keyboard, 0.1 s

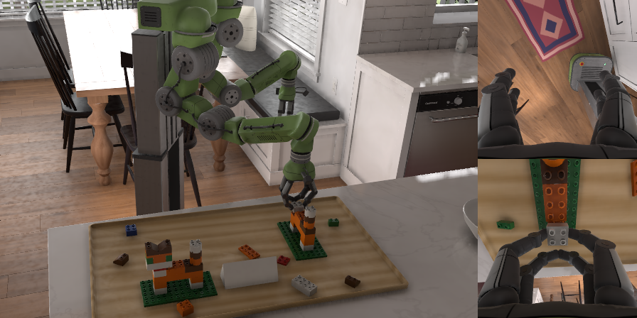R 205 880 1430, 0 100 0, -97 0 -23, 24, tips 19 -19 146, 18 21 146, -18 6 141, -18 -4 140. L 231 909 2175, 0 100 0, -20 0 -98, 126, tips 18 74 147, 18 -74 147, -18 -74 147, -18 74 147. Base. Camera 982, 1 46 89, 100 -3 0

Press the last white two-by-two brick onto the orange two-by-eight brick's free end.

R> d1 f1 x14
